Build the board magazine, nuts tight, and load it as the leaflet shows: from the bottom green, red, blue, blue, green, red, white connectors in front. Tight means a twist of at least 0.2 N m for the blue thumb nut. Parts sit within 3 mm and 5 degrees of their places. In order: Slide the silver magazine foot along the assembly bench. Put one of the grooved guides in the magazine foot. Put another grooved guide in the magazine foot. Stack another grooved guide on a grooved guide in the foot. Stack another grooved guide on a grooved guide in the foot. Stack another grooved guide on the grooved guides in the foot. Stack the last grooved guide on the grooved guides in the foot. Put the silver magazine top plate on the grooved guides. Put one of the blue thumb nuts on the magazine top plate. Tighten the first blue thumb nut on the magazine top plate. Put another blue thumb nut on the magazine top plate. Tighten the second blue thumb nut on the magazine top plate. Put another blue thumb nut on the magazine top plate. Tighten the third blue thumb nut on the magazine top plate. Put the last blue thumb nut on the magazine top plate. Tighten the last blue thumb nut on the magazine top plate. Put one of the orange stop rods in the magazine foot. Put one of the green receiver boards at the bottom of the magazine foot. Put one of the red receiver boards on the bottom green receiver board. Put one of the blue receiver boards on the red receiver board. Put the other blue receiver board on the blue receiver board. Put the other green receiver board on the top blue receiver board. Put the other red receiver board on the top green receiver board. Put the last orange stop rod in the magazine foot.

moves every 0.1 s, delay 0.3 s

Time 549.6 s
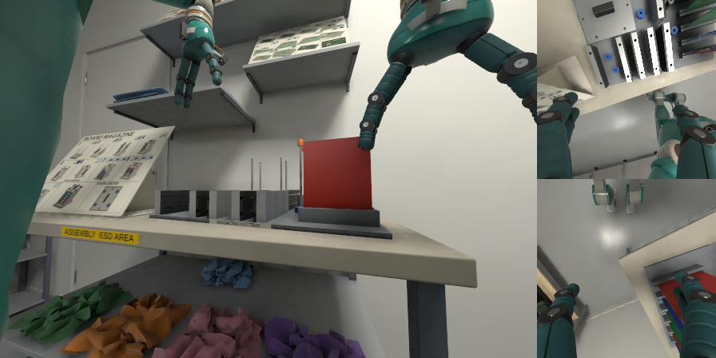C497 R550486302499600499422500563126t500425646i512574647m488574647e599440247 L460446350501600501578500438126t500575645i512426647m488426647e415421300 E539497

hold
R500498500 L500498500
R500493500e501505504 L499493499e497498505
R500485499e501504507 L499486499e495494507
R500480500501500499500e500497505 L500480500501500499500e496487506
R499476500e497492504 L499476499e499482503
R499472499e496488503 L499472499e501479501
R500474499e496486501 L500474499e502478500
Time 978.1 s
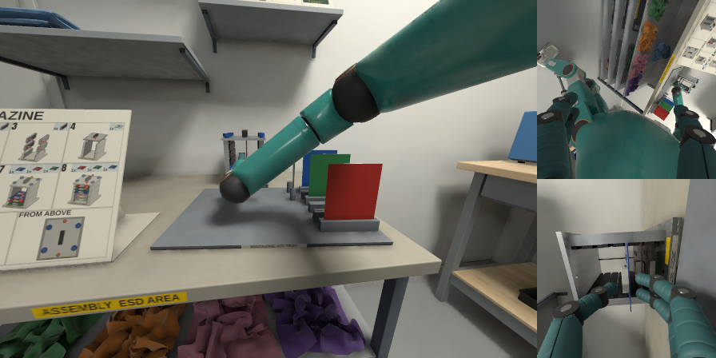C516 R478539402492505600501600495025t500479645i512520647m488521646e540489334 L442538157520558579474425561126t500575645i512426647m488426647e503507091 E454516

R501488504t500502500i500497499m500498500
R501493507t500510497i500492498m500492498
R500496511t500498502i500502501m500501501
R499499515t500504499i500497500m500496499
R499500518t500495502i500504501m500503501
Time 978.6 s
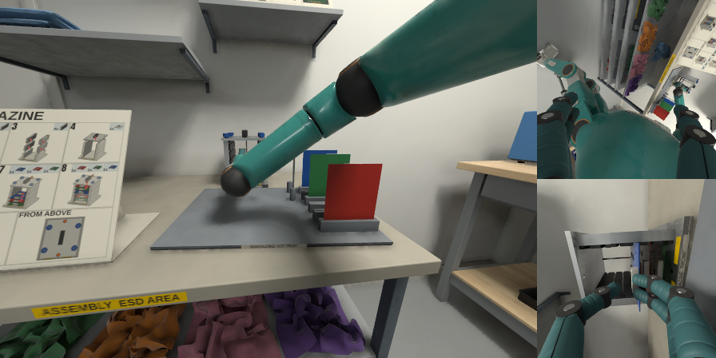C516 R478535404491505600501600495015t500483644i512515645m488517646e542486335 L442538157520558579474425561126t500575645i512426647m488426647e503507091 E454516

R499500518i500503501m500502501
R499500517
R499500514
R499500507
hold
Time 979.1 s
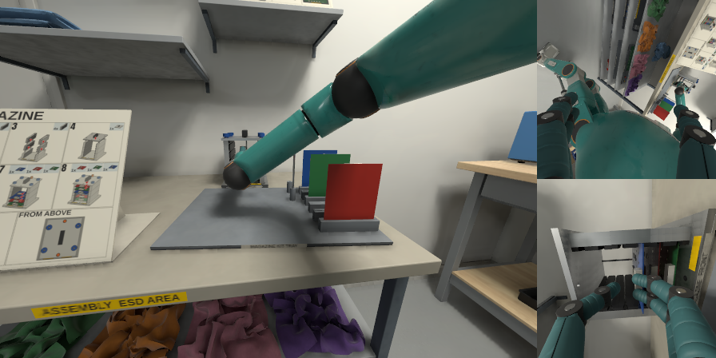C516 R477534413491505600501600496018t500482645i512517646m488517646e539487335 L442538157520558579474425561126t500575645i512426647m488426647e503507091 E454516

hold
R501496488t500499500i500502500m500502500
R502491475499500500500
R505484468496500500500e516477505
R510478467492501500500
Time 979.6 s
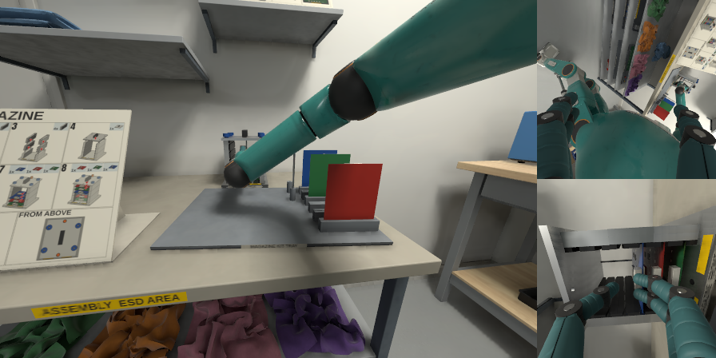C516 R477534413491505600501600495019t500481645i512518646m488517646e540487335 L442538157520558579474425561126t500575645i512426647m488426647e503507091 E454516

R518472474487501499500
R526468485483500498500
R528466491482500499500
R526468493482501499500
R525469494481501499500
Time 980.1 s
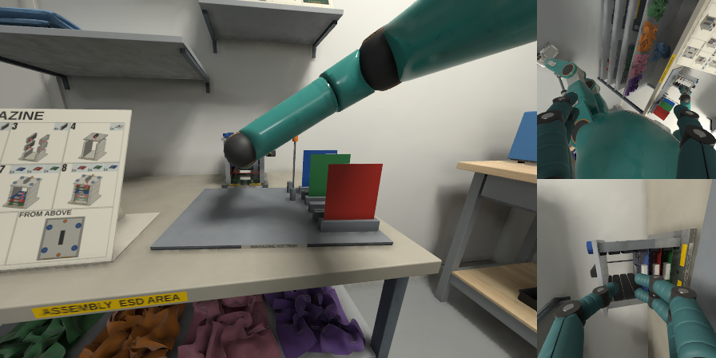C516 R485521399492523597502597477021t500480645i512519646m488519646e555470337 L442538157520558579474425561126t500575645i512426647m488426647e503507091 E454516

R524471495481500499500
R523472495481500499500
R522473496481501499500
R522474496482501499500
R521475496482500499500
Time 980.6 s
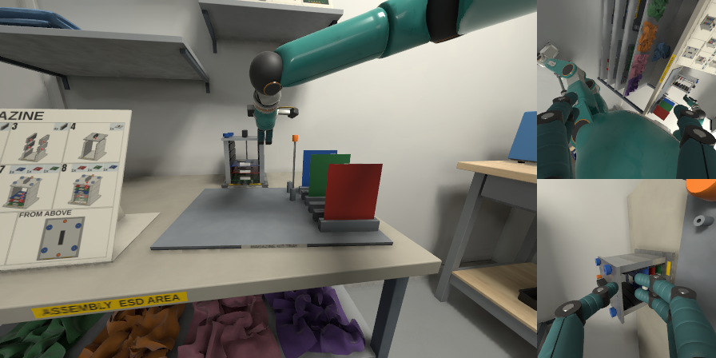C516 R499505395494555583504583445021t500480645i512519646m488519646e574455333 L442538157520558579474425561126t500575645i512426647m488426647e503507091 E454516

R522476496481500499500
R522478497481501498500
R522482498482501499500
R522487499482500499500
R524493501481500499500
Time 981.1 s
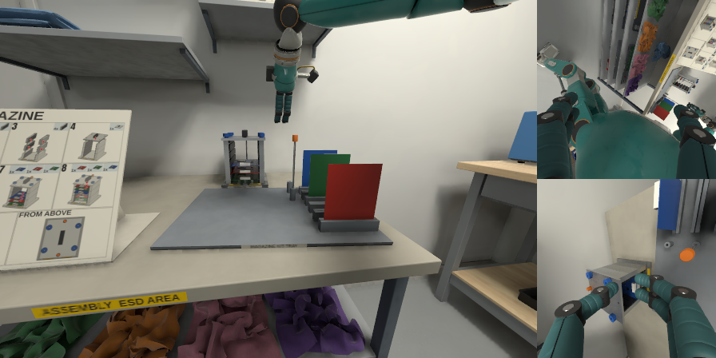C516 R511492393496581559505559419021t500480645i512519646m488519646e582449329 L442538157520558579474425561126t500575645i512426647m488426647e503507091 E454516

R524498503481500499500
R526505505482500499500e493497502
R528512507482500499500e491499503
R531519510482501499500e488506506
R533528512483501499500
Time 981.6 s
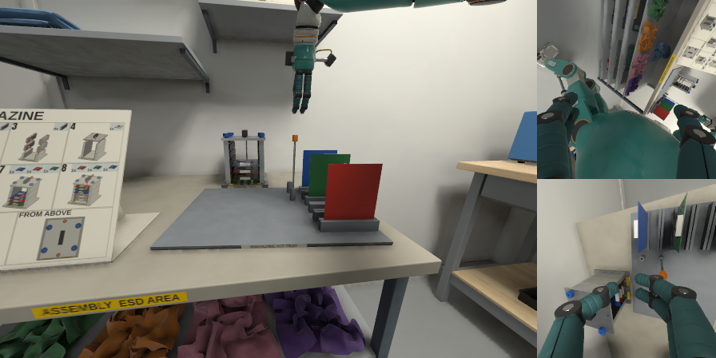C516 R526490394498597524506524403021t500480645i512519646m488519646e581447328 L442538157520558579474425561126t500575645i512426647m488426647e503507091 E454516

R531533511486500499500
R527534509490500499500
R516532505495500499500
R506526502
R501514500
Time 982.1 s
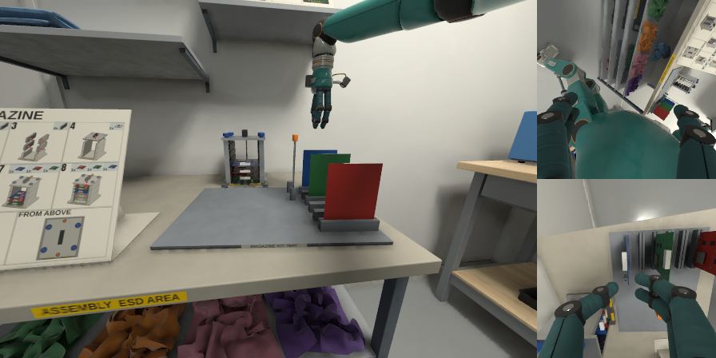C516 R541504398500600498505498400021t500480645i512519646m488519646e574453332 L442538157520558579474425561126t500575645i512426647m488426647e503507091 E454516

R500505500
hold
hold
R499509500500501499500
R498518500
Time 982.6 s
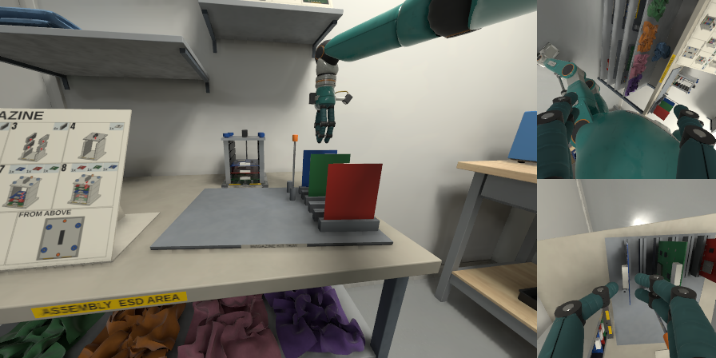C516 R543512398500600497505497400021t500480645i512519646m488519646e575456333 L442538157520558579474425561126t500575645i512426647m488426647e503507091 E454516

R498521501500501499500
R500518500
R500511500
R500503500
hold
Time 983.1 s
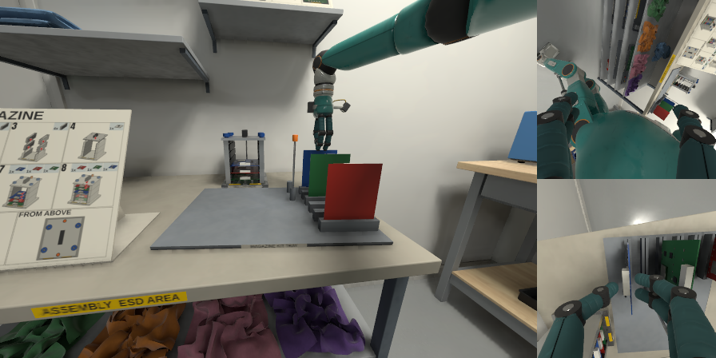C516 R542520398502600497504497400021t500480645i512519646m488519646e575459333 L442538157520558579474425561126t500575645i512426647m488426647e503507091 E454516

hold
R501501500t500504500i500497500m500496500
R501502500i500496500m500495500
Rt500504500i500496500
Rt500504500i500496500m500495500
Rt500504500i500496500m500495500
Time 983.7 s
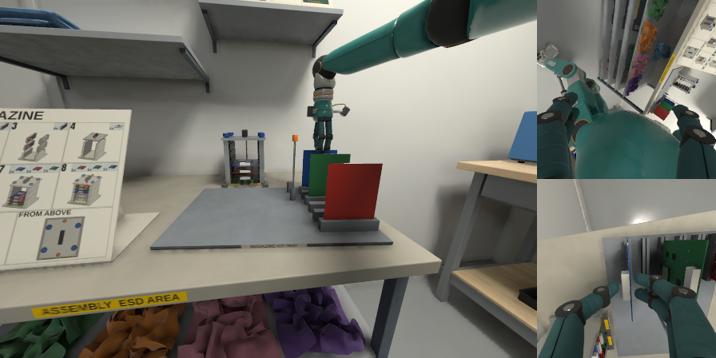C516 R542521398502600497504497400017t500483645i512517646m488517647e576459333 L442538157520558579474425561126t500575645i512426647m488426647e503507091 E454516

Rt500504500i500496500m500495500
Rt500499500i500496500m500499500
Rt500499500i500495500
Rt500507497i500496498m500494497
Rt500521490i500487494m500484493
R500498501t500532481i500478488m500475487
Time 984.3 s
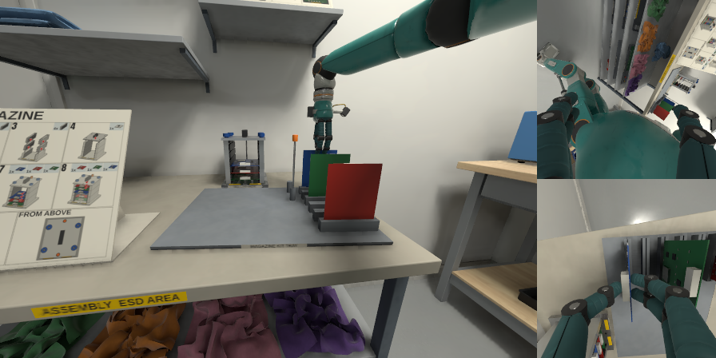C516 R542521398502600497504497400010t500485646i512512647m488513647e576459333 L442538157520558579474425561126t500575645i512426647m488426647e503507091 E454516

R500487500t500533479i500475487m500473486
R499473500
R500461500t500531480
R498455500e490483497
R492453499i500475487
R483454498
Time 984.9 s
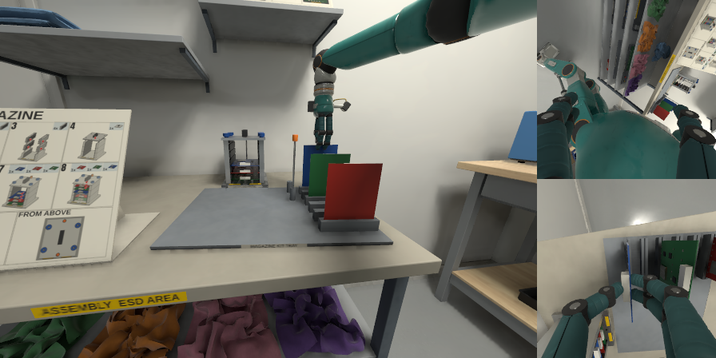C516 R542513399501600497504497400005t500489644i512511646m488511646e574456333 L442538158520558579474425561126t500575645i512426647m488426647e503507091 E454516

R468467497
R455480496501500500500
R450489495508499500500
R454492494515499500500
R461494493518500500500e514491495
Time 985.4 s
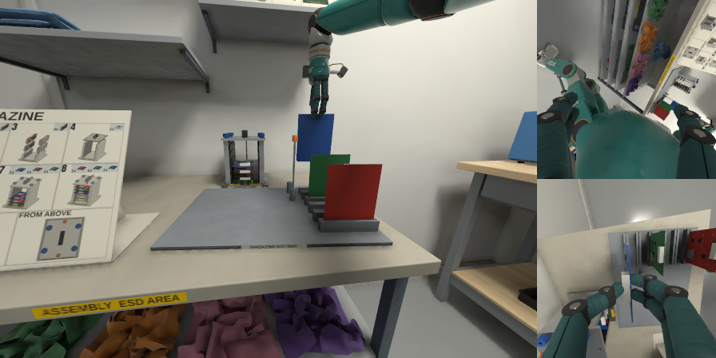C516 R531492398501600498504497400005t500489644i512511646m488511646e560449333 L442539157520558579474425561126t500575645i512426647m488426647e503507091 E454516

R466496493518500501500e513491495
R471500493518500501500
R474504493518499501500
R478507493519499501500
R480509492519500501500
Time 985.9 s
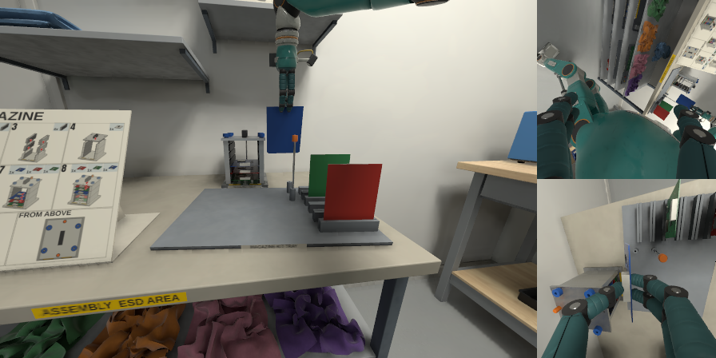C516 R509488395501596527505526404005t500489644i512511646m488511646e565445331 L442538157520558579474425561126t500575645i512426647m488426647e503507091 E454516

R482512491518500502500
R483515491518499502500
R486517491518499501500
R488519490519500501500
R489522489519500501500t500530482i500475486
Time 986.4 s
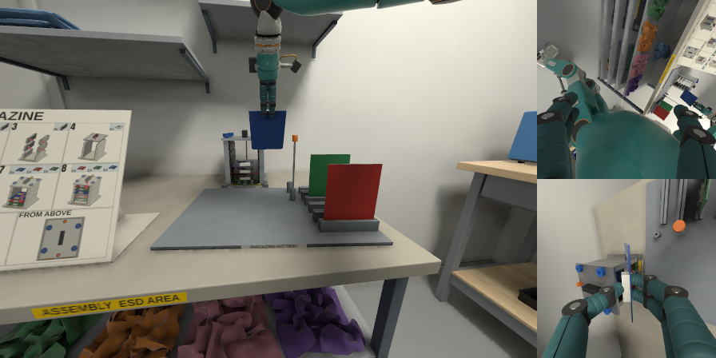C516 R497493391498581559505559419005t500489644i512511646m488511646e569447331 L442538157520558579474425561126t500575645i512426647m488426647e503507091 E454516

R490524489518499501500
R490525489518499501500
R490525489519500501500
R490527489519500501500
R489528489519500501500e470522506
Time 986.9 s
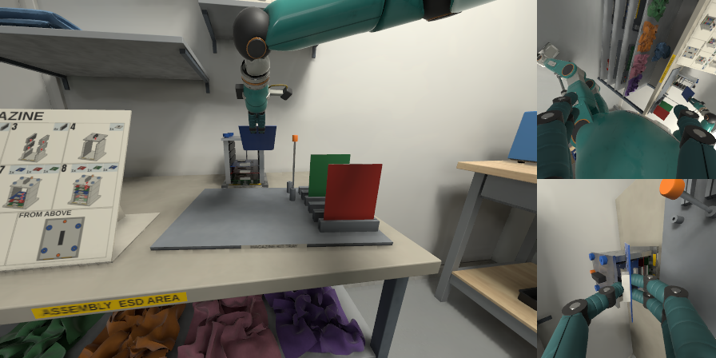C516 R491504385495556583504583444005t500489644i512511646m488511646e565453334 L442538157520558579474425561126t500575645i512426647m488426647e503507091 E454516

R489529488519500501500e465526505
R488531487519500501500e463532503
R487534486518500501500
R487532488516499501500
R490525498511499501500
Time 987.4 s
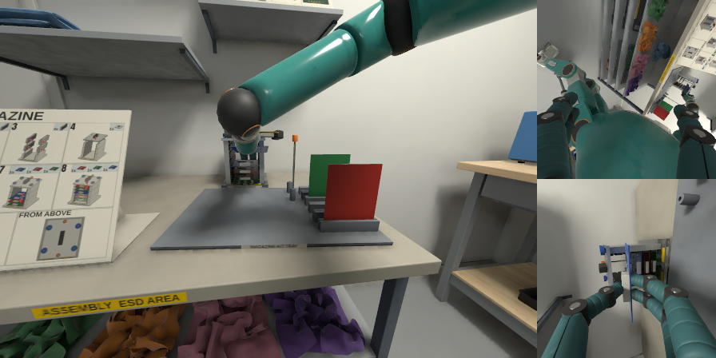C516 R485519379494523597502597477005t500489644i512511646m488511646e548467336 L442538157520558579474425562126t500575645i512426647m488426647e503507091 E454516

R493515508506500501500
R497507508
hold
hold
hold
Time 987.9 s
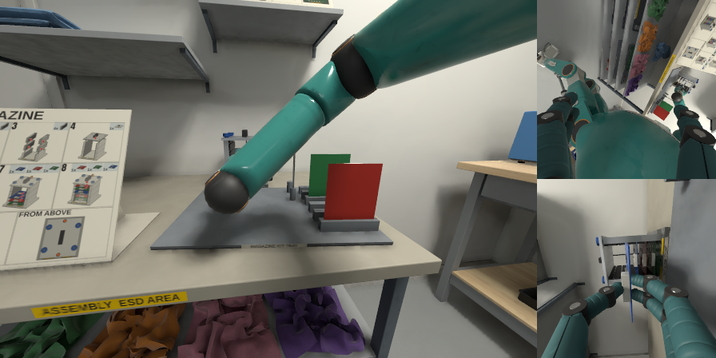C516 R480532377493502600500600498005t500489644i512511646m488511646e537480335 L442538157520558579474425561126t500575645i512426647m488426647e503507091 E454516

R500499502
R500499504500499499500
R501499505499499499500
R501499505
R500499505499499500500
R500500505
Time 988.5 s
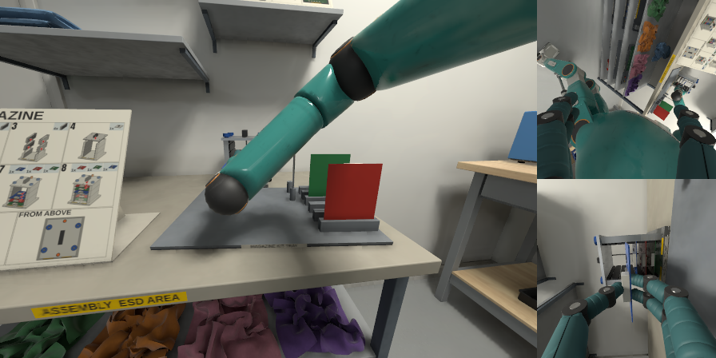C516 R480532378492502600501600498005t500489644i512511646m488511646e538479335 L442538157520558579474425561126t500575645i512426647m488426647e503507091 E454516

R500500506
R500500506i500474485
R499499505
R499500505
R500500505
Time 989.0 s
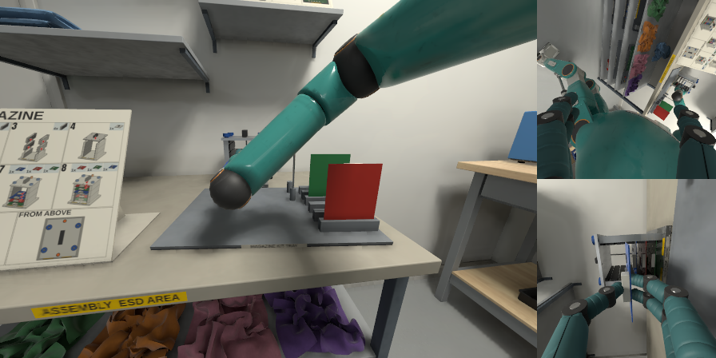C516 R480532382491504600501600496005t500489644i512511646m488511646e539479335 L442538157520558579474425561126t500575645i512426647m488426647e503507091 E454516

R500500505
R500499504
R500500502
hold
R500500500
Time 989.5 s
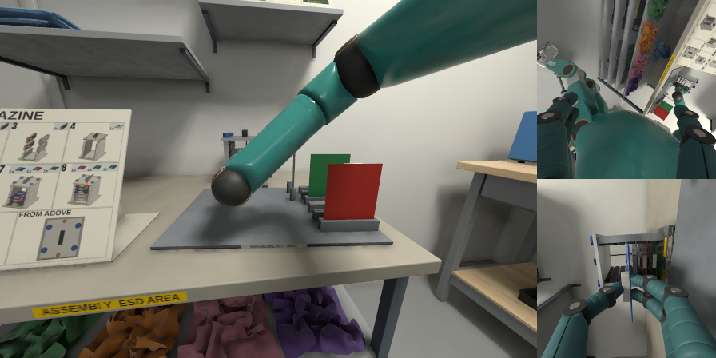C516 R479532384491504600501600496005t500489644i512511646m488511646e539478335 L442538157520558579474425561126t500575645i512426647m488426647e503507091 E454516

hold
R500500504
R499499512
R499499521
R498500528
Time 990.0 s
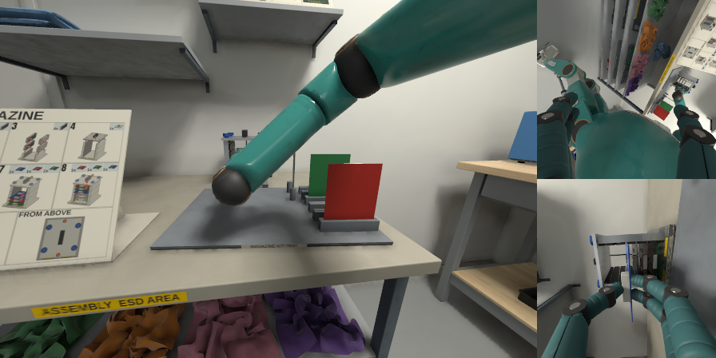C516 R479532385491504600501600496005t500489644i512511646m488511646e539479335 L442538157520558579474425561126t500575645i512426647m488426647e503507091 E454516

R498500532
R498500533
R498499530e495501499
R498499524
R499499516
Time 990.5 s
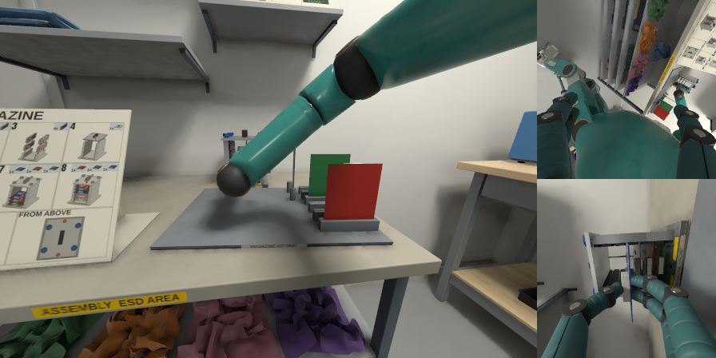C516 R478532399492504600501600496005t500489644i512511646m488511646e539480335 L442538157520558579474425561126t500575645i512426647m488426647e503507091 E454516

R500500506
hold
hold
R500500501t500516493i500486494m500486494
Rt500501500i500499500m500499500
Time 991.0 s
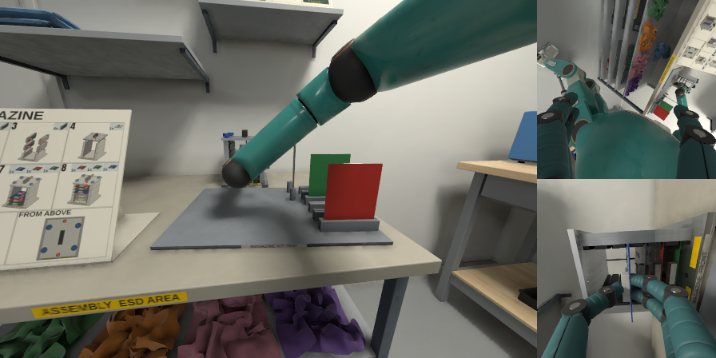C516 R478532408491504600501600496005t500489644i512511646m488511646e538480335 L442538157520558579474425561126t500575645i512426647m488426647e503507091 E454516

R500501500t500499500i500501500m500501500
Rt500498500i500503500m500503500
R500500497t500497499i500503499m500503499
R500500494t500493500i500506500m500507500
R501500491t500493500i500506500
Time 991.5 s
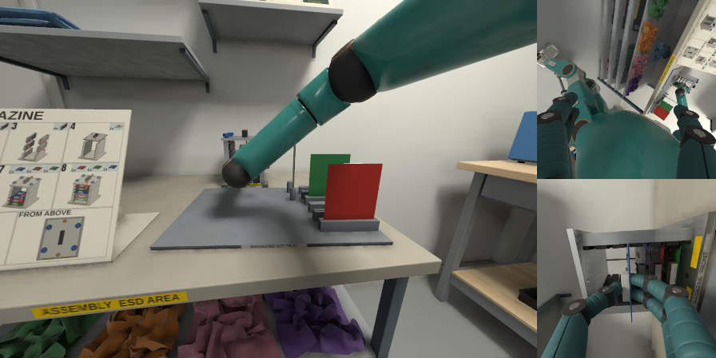C516 R478532408491504600501600496010t500486645i512513646m488513647e538481335 L442538157520558579474425561126t500575645i512426647m488426647e503507091 E454516

R501500489
R501500490
R500500492
R500500496
hold
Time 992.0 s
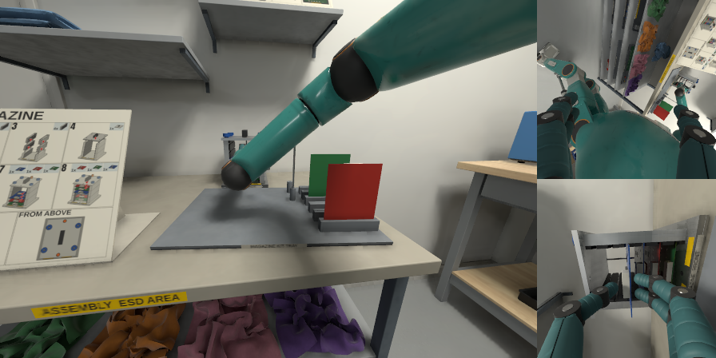C516 R478532404491504600501600496023t500479645i512520646m488520647e539480335 L442538157520558579474425561126t500575645i512426647m488426647e503507091 E454516

R500500500
Rt500500501
R500499500t500503501i500497501m500497500
R500494500t500505498i500496499m500495498
R500489500499501501500t500502500i500498500m500498500
R500489504i500499500
R500493508t500499501
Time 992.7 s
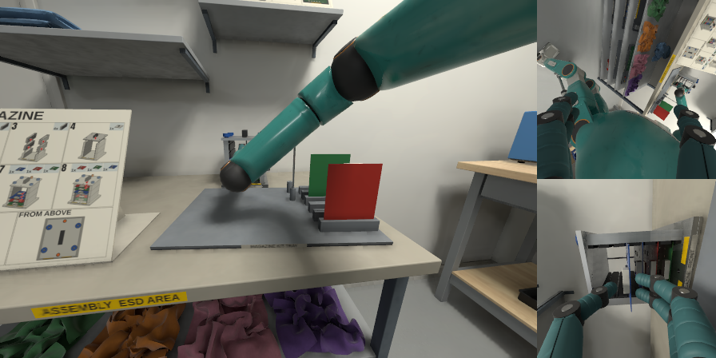C516 R478531402491504600501600496022t500480646i512519647m488519647e539479335 L442538157520558579474425561126t500575645i512426647m488426647e503507091 E454516

R499497511
R499499514
R499500517
R499500520
R499500517
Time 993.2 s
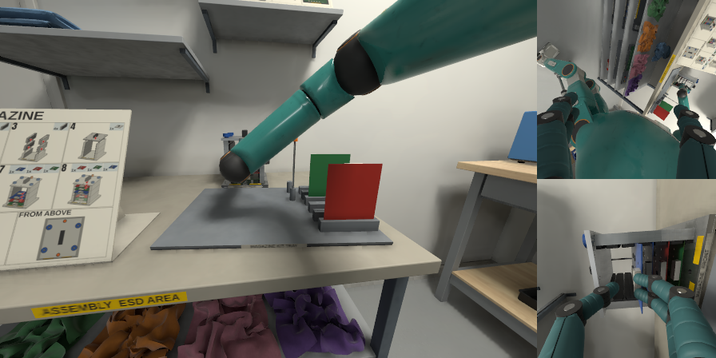C516 R478527406492504600500600496019t500481645i512518647m488518647e539478335 L442538157520558579474425561126t500575645i512426647m488426647e503507091 E454516

R499500513
R499500507
hold
hold
R501496488t500499500i500501500m500501500
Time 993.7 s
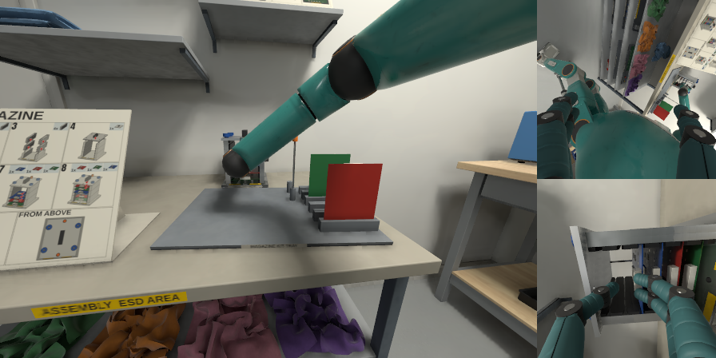C516 R477527415492504600500600496019t500481645i512518647m488518647e538480335 L442538157520558579474425561126t500575645i512426647m488426647e503507091 E454516

R503490476e509484502
R508483471497500500500e516475503
R515477471493500500500t500499500i500501500
R523471476488500499500
R529467481485500499500
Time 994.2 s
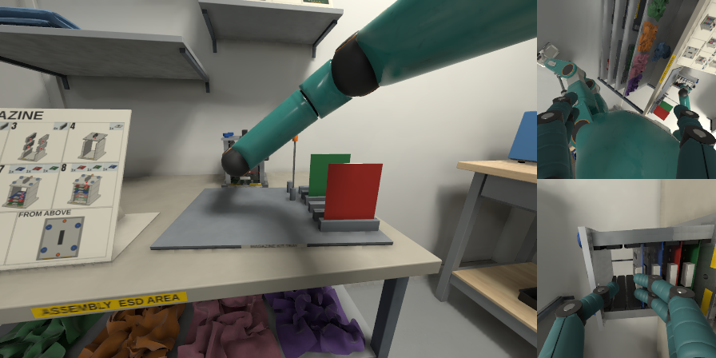C516 R479523407492506599500600494021t500480645i512518647m488519647e542473336 L442538157520558579474425561126t500575645i512426647m488426647e503507091 E454516

R529467483483500499500
R528469484482500499500
R525470486482500499500
R525471487481500499500
R523474487481500499500
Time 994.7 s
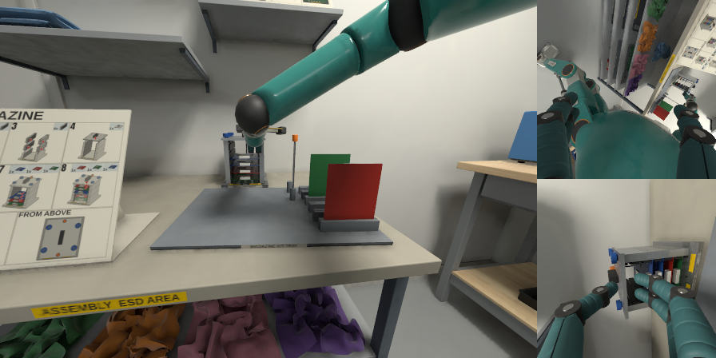C516 R493507396492534594502594466022t500480645i512519647m488519647e565455334 L442538157520558579474425561126t500575645i512426647m488426647e503507091 E454516

R522474487482500499500
R522474488482501499500
R522476489482501499500
R521480490482500499500
R522483490482500499500
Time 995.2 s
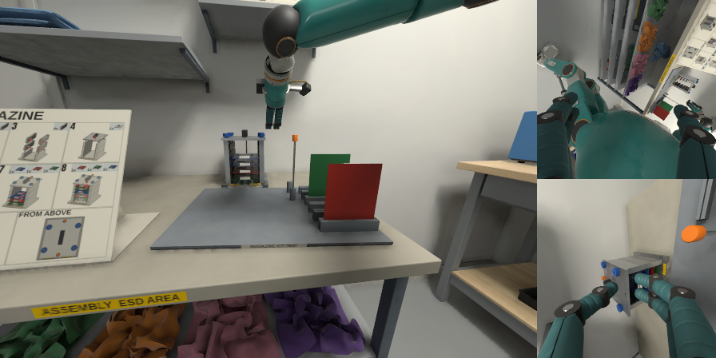C516 R505494389493561579504579439022t500480645i512519647m488519647e583446327 L442538157520558579474425561126t500575645i512426647m488426647e503507091 E454516

R522489490482500499500
R522493491482500499500
R522500493482500499500
R522505493482500499500
R524513493482500499500
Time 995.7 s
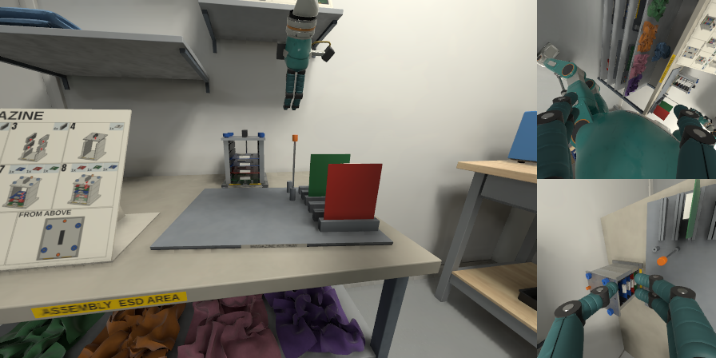C516 R517485383495584554505554416022t500480645i512519647m488519647e590444324 L442538157520558579474425561126t500575645i512426647m488426647e503507091 E454516

R525519494482500499500
R527527495482500498500
R528532495482500499500
R529534495483501499500
R527533495486500499500
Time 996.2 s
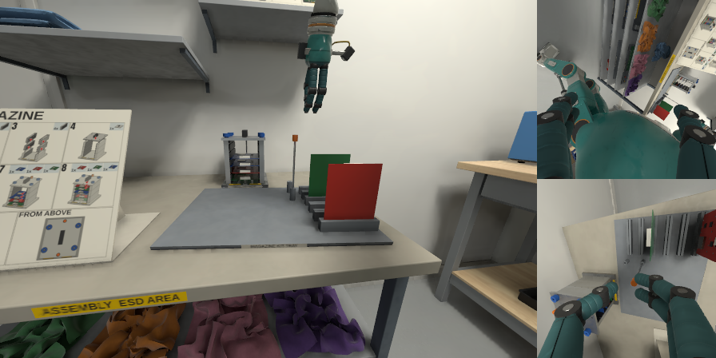C516 R530492379497597522506522403022t500480645i512519647m488519647e593447323 L442538157520558579474425561126t500575645i512426647m488426647e503507091 E454516

R517529497492500499500e502502499
R508524498496500500500
R502513499
hold
hold
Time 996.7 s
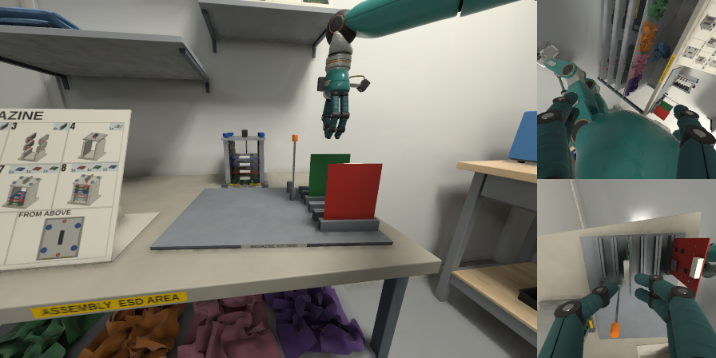C516 R543509376499600498506498400022t500480645i512519647m488519647e595449322 L442538157520558579474425561126t500575645i512426647m488426647e503507091 E454516

hold
R499510501501501499500
R498519501501502498500
R499521500
R500519500500501499500
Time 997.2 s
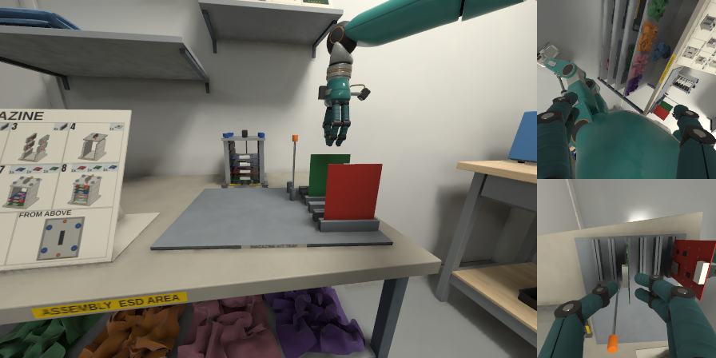C516 R543513376499600498506498400022t500480645i512519647m488519647e595450323 L442538157520558579474425561126t500575645i512426647m488426647e503507091 E454516

R500511500
hold
hold
R500501500t500504500i500496500m500495500
Rt500505500i500495500
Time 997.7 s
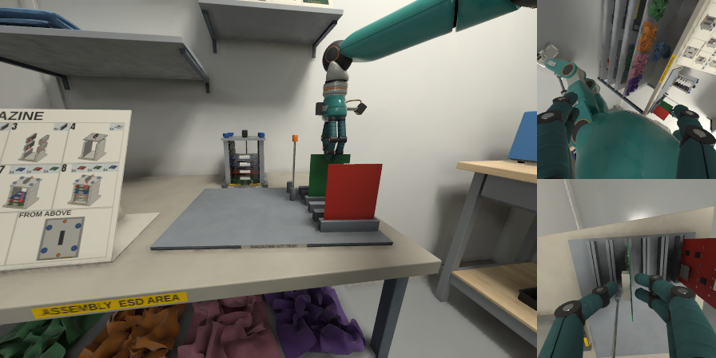C516 R543521376501600498504498400022t500480645i512519647m488519647e594451324 L442538157520558579474425561126t500575645i512426647m488426647e503507091 E454516

R500501500t500505500i500495500m500495500
Rt500505500i500495500m500494500
Rt500505500i500495500m500494500
Rt500505500i500495500m500494500
Rt500501499i500499499m500498499
Rt500513494i500490496m500489495
